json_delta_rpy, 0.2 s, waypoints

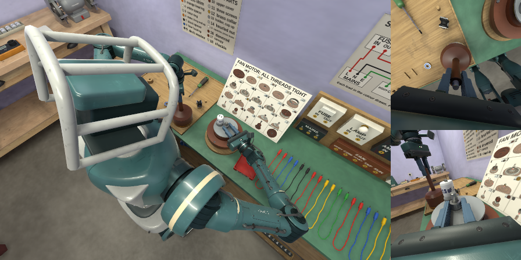R 449 -54 132, 29 95 -7, 96 -29 0, 25. L 391 217 202, -1 0 -100, -63 -78 0, 23. Base. Camera -10 -288 928, 36 37 -85, 67 -74 -3

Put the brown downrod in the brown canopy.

{"right": {"position": {"x": 0.2, "y": 0.3, "z": -0.2}, "rotation": {"roll": 0.0, "pitch": -0.1, "yaw": 0.0}, "grip": 0.14}, "left": {"position": {"x": -0.5, "y": 0.0, "z": -39.3}, "grip": 0.10}}
